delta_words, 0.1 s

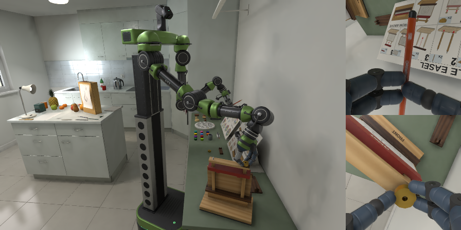R 316 494 762, 9 97 21, 92 -16 35, 16, tips 0 -17 143, 12 15 145, -12 18 146. L 453 424 1455, 30 69 -66, 51 47 72, 0, tips 0 7 128, 12 -7 130, -12 -7 130. Base. Camera 1618, -1 32 95, 100 3 0

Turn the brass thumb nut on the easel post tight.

R up 3 ccw 3 close 15t500511496i500492497m500490497 L right 0t500492498i500518482m500518482 B500500500
